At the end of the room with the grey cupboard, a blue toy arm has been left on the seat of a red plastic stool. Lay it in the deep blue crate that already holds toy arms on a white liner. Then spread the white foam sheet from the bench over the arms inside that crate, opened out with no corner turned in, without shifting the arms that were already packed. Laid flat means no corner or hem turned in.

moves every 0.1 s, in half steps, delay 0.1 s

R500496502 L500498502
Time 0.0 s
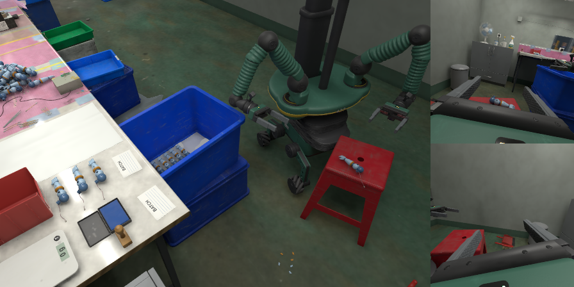C544 R568726506575507434439471427110e554655571 L689742516429507430430503571110e729661580

R500492502 L500494502
R502482502e500486500 L502482502e500486500
R502468502e498470500 L502468502e502472498
R500456502e498460500 L500456502e502460498
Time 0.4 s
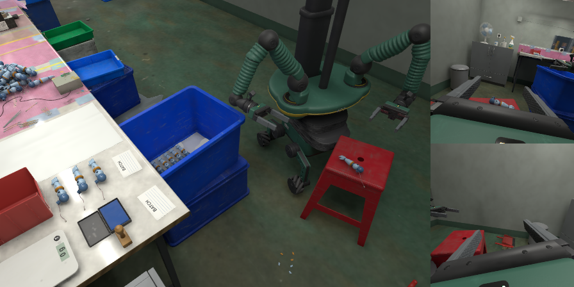C544 R568723506575507434439471427110e555654572 L689739517429507430430503571110e729659580

R500448502e504454500 L500448502e496452504
R502444502e508452501 L502444502e493450507
R502450502e504456500 L502450502e498454504
R502456502e498458500 L500456502e500460500
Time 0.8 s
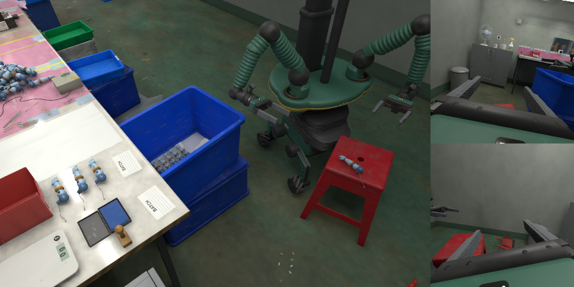C544 R568713506575507434439471427110e556644572 L689729517429507430430503571110e728649581

R500454502e500458500 L500456500e500458498
R500454502e500458500 L500456502e500458498
R500454502e498458500 L502454502e500458500
R502454502e500458500 L502454502e500458500
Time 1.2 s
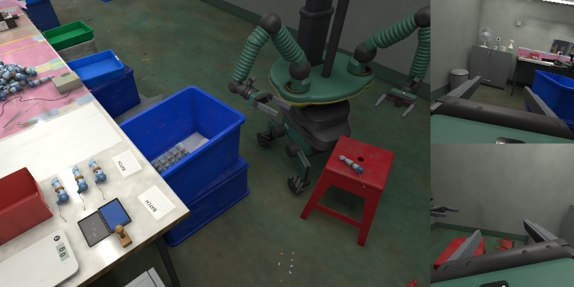C544 R568703506575507434439471427110e556635572 L689720517429507430430503571110e728640581

R502456502e500458500 L500456502e502460500
R502458502e498460500 L500460502e502462498
R500466502e492464499 L502466502e507468493
R500478502e490476497 L502478502e509478491
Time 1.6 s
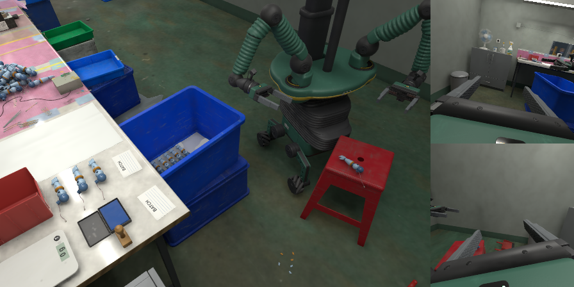C544 R568694506575507434438471427110e555624572 L689710517429507430430503571110e729630581

hold
hold
hold
hold
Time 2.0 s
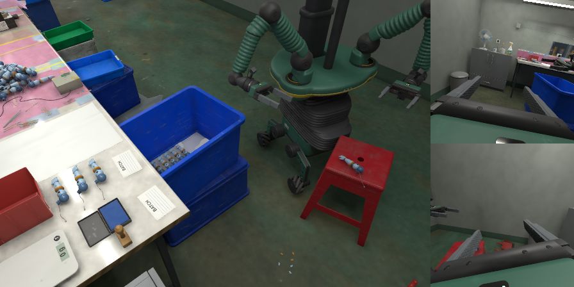C544 R568693506575507434439471427110e554623571 L689710517429507430430503571110e729629580

L500496502
B499499501
B494496504
B487490509
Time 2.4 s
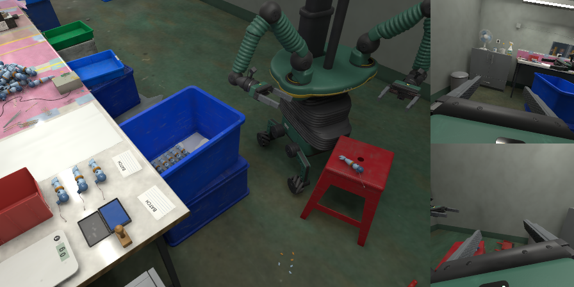C544 R568693506575507435439471426110e554623572 L689710517430507429429503571110e729629581

B479485514
B472480518
B466475522
B461471527
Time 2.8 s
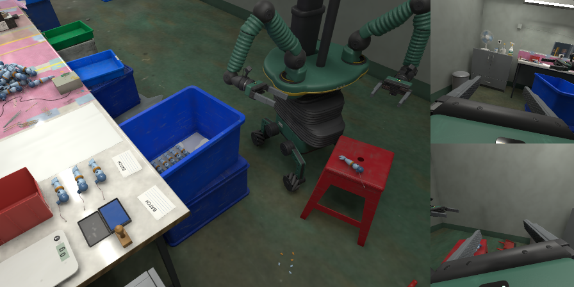C544 R563693510578507438442471424110e547623574 L684710527433507426426503567110e722628590

B457467530
B453464532
B450462534
B447461536
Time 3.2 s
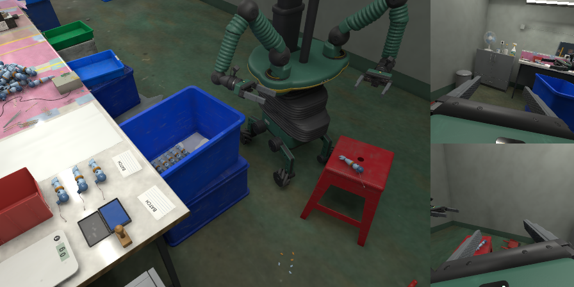C544 R552693516584507446450471418110e531623578 L670710544440507420420503560110e703628610

B446460537
B447460537
B448460536
B449462534
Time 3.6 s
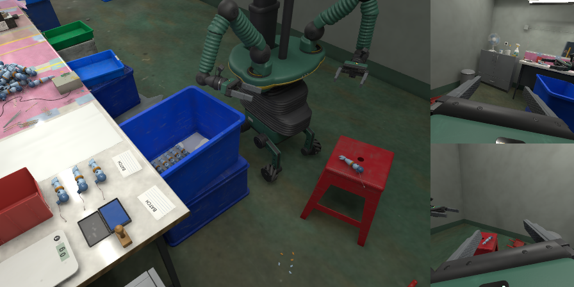C544 R538693522590507456460471413110e510623581 L652709564450507414414503550110e677629633

B452464532
B456467530
B461471527
B467475524
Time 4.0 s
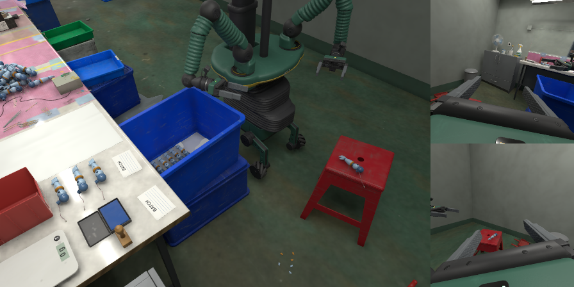C544 R524693526593507465468471410110e491623583 L634709579459507409409503541110e652628651

B472479519
B478484514
B486490510
B493495505
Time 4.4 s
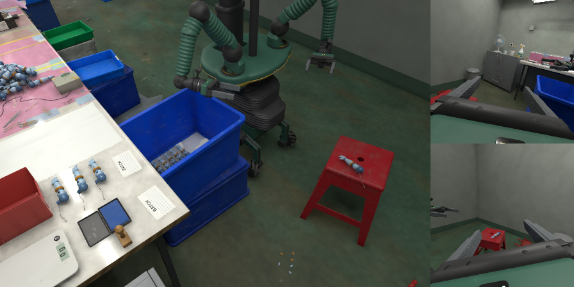C544 R517693528595507470473471408110e479623582 L624709586464507407407503536110e636629660

hold
hold
hold
hold
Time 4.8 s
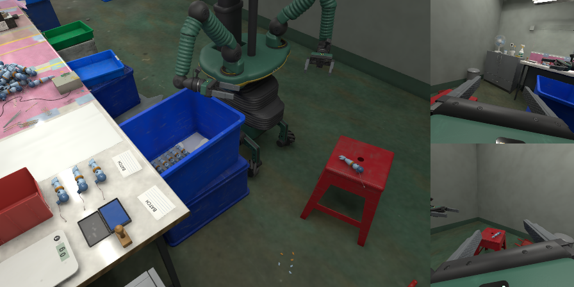C544 R517693528595507471474471408110e478623582 L624710587464507407407503536110e634629662

R502500500
R523512491507496505500
R547528479515490512497
R568540469520488516500
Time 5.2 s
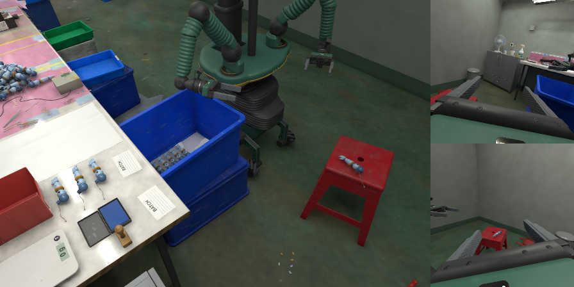C544 R522697525596512475478475405107e480623579 L623709587464507407407503536110e634628661

R578548467524488521500
R582552467524488523500
R584552467524490523496
R586552469523492525500
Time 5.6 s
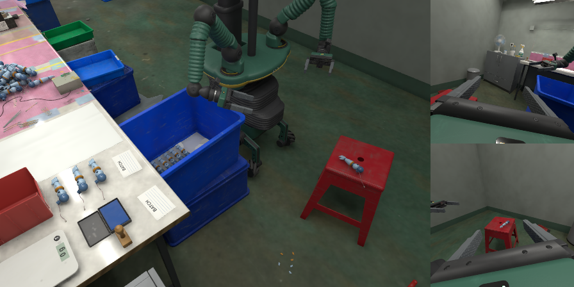C544 R537707518595527486489489401103e485624573 L623710587464507407407503536110e634628661

R586552471521496527500
R586552473519498526500
R585550475519502526495
R585550475517504528500
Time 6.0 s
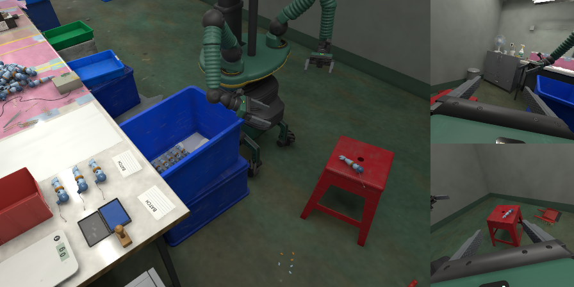C544 R558720511588548497493505400098e497627563 L623710587464507407407503536110e634628661

R585550477515506528500
R587550478513510528500
R587550478509514527496
R587548478507516525500
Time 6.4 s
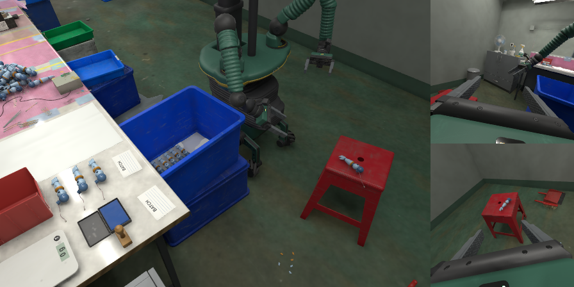C544 R577732506577564498486514402094e510629557 L623710587464507407407503536110e634628661

R587548478505518523497
R587548478501522522500
R589546478500524520500
R589542480498526516500
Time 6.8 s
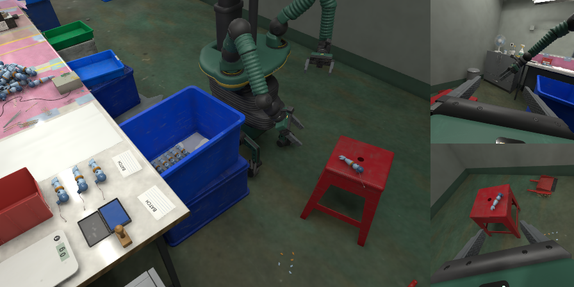C544 R596743501565575491470514406091e525634553 L623710587464507407407503536110e634628661

R591542480494528513495
R590542484493530511500
R592540486489532507497
R594542490488532503500
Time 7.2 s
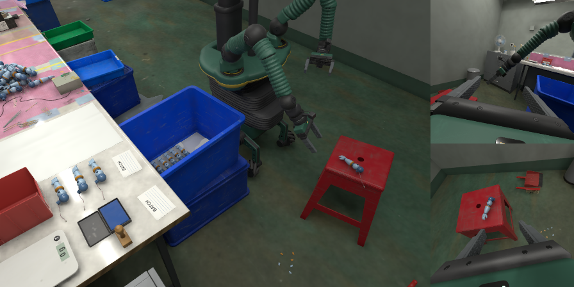C544 R616753497555579475450508414083e540641552 L623710587464507407407503536110e634628661

R591544494486532500497
R589542498485532494500
R591534500481532488497
R589534512478528483500
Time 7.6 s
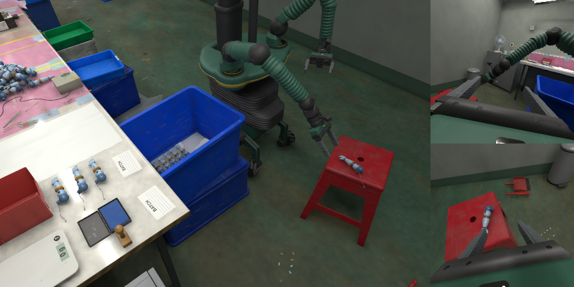C544 R633762497549576458434502425077e542655544 L623710587464507407407503536110e634628661

R586536524478524481500
R570532526480520482500
R552524524484514484500
R527512513489506491500
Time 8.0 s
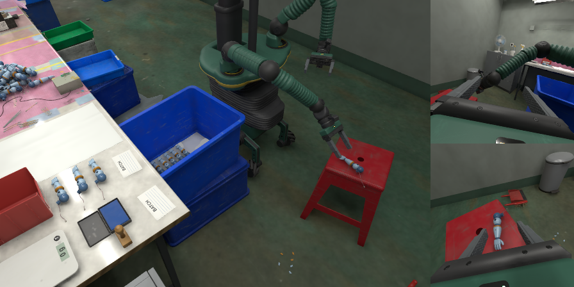C544 R649770501549564440422500437077e553676543 L624710587464507407407503536110e634628661

R507500505494502495497
R500496500498500498497
hold
hold
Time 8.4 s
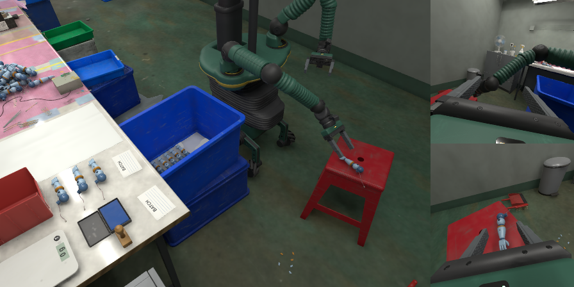C544 R652771502550560437421500438074e557681545 L623710587464507407407503536110e634628661

hold
hold
R498496502
R498494502
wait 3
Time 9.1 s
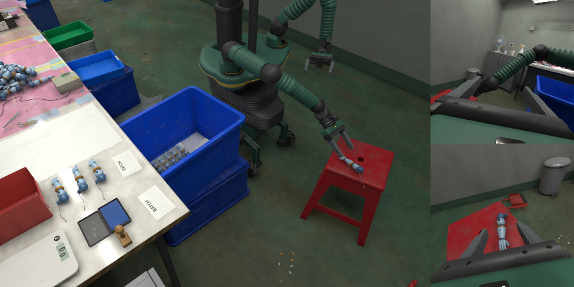C544 R652771502550560437421500438074e556681545 L623710587464507407407503536110e634628661

R509506489500502500496
R523516474500504500487
R532528465500506502500
R537532462500508502497
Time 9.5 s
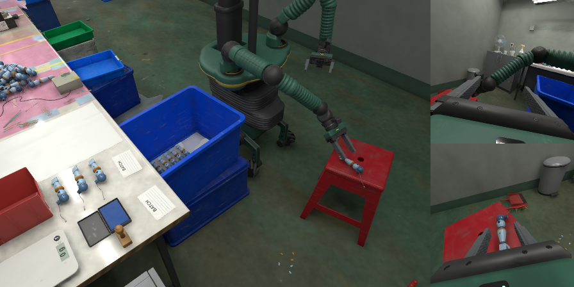C544 R655774499548560436420500440061e559684546 L623710587464507407407503536110e634628661

R532534465500506500500
R523534472
R514528481500502498500
R507520491
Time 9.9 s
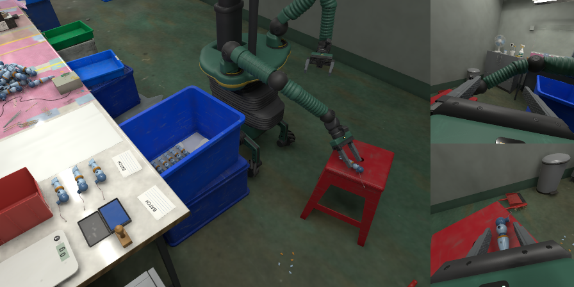C544 R661782491545561435418500443058e567698554 L624710587464507407407503536110e634628661

hold
R498500500
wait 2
R498498500
R498502500
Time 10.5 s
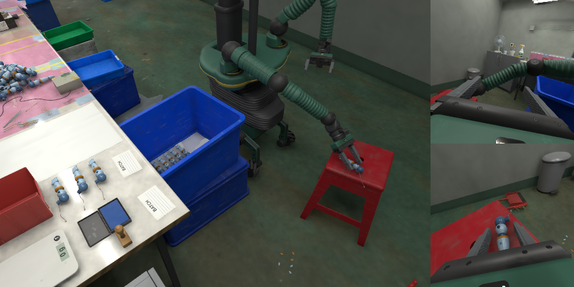C544 R662784491545560435418500443058e568700555 L624710587464507407407503536110e634628661

R498506502
R498508502
R500508502
R500508502
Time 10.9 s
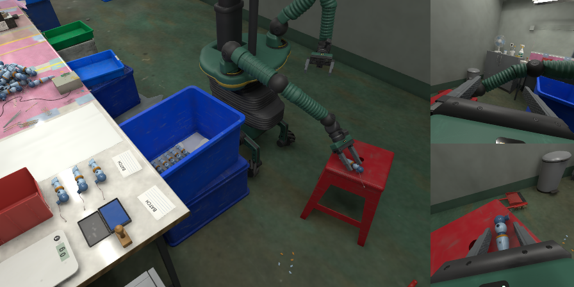C544 R662786491545560434418500443058e568702556 L624710587464507407407503536110e634628661

R498496500
R498496502
hold
hold
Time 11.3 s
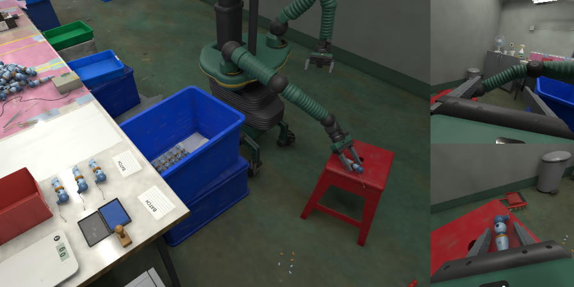C544 R662786490545560434418500443058e568702556 L624710587464507407407503536110e634628661

hold
hold
R498496502500500500467
hold
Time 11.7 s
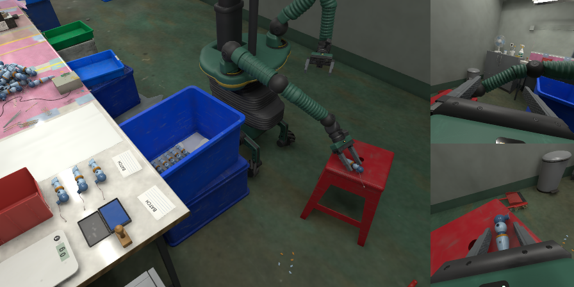C544 R662786491545560434418500443057e568702556 L624710587464507407407503536110e634628661

hold
hold
hold
hold
R498496500500500500493
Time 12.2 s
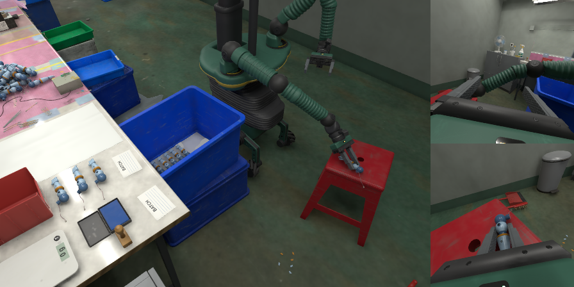C544 R662786491545561434418500443029e568702556 L624710587464507407407503536110e634628661

R498496500500500500504
hold
R500496502
hold
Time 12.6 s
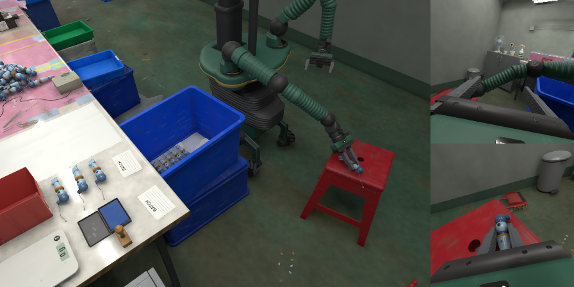C544 R662786491545561434418500443029e568702556 L624710587464507407407503536110e634628661

hold
hold
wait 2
R498464502500500500492
R498430502
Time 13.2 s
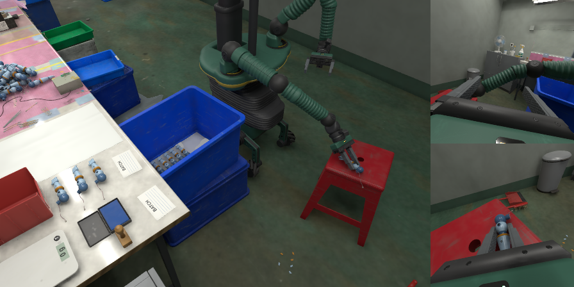C544 R662786491545561434418500443029e568702556 L624710587464507407407503536110e634628661

R496404500
R496394500
R490390497
R479392492500502500500
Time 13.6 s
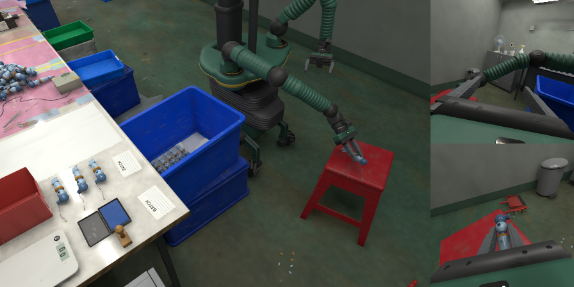C544 R662768491545560434418500443029e565687551 L624710587464507407407503536110e634628661

R454408479500506500500
R429428468500510500500
R412448458500512500500
R403464453500512500500
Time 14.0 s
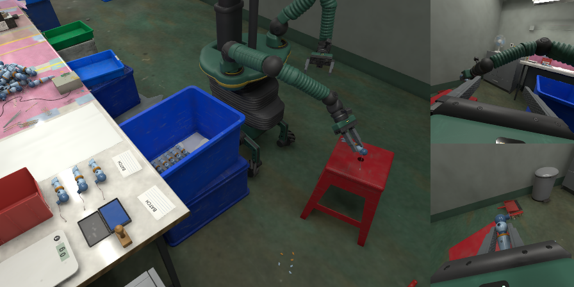C544 R653749487543560433416500446029e556671546 L624710587464507407407503536110e634628661

R399470452500512502500
R397472452502514502500
R399472454502514500500
R399472454500514500500
